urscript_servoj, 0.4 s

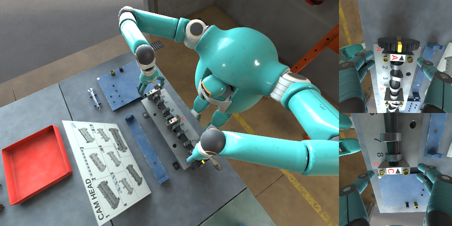R joints 84 81 -51 128 106 -98 84, 348 -239 160, 0 0 -100, 97 -26 0, 95, tips 0 -56 145, 12 56 147, -12 55 146. L joints 126 61 -104 106 -63 73 48, 439 138 159, 0 -1 -100, 97 -25 0, 95, tips 0 57 145, 12 -56 147, -12 -55 146. Torso joints 471. Base. Camera 597 123 822, -29 -29 -91, -68 73 -1
servoj([1.4594, 1.4104, -0.8849, 2.2421, 1.8445, -1.7025, 1.4682]) # right
rq_move(63) # right
set_thumb([0.000, -0.056, 0.145]) # right
set_index([0.012, 0.056, 0.147]) # right
set_middle([-0.012, 0.055, 0.146]) # right
servoj([2.2025, 1.0590, -1.8171, 1.8522, -1.1064, 1.2806, 0.8299]) # left
rq_move(62) # left
set_thumb([0.000, 0.057, 0.145]) # left
set_index([0.012, -0.056, 0.147]) # left
set_middle([-0.012, -0.055, 0.146]) # left
set_torso([0.471])
set_base([0.000, 0.000, 0.0000])

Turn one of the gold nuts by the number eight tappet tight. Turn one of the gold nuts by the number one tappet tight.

servoj([1.4368, 1.4330, -0.8824, 2.1912, 1.8298, -1.7046, 1.3908]) # right
rq_move(62) # right
set_thumb([0.000, -0.057, 0.145]) # right
set_middle([-0.012, 0.056, 0.146]) # right
servoj([2.2041, 1.1162, -1.8194, 1.9110, -1.1194, 1.2824, 0.8339]) # left
set_index([0.012, -0.056, 0.146]) # left
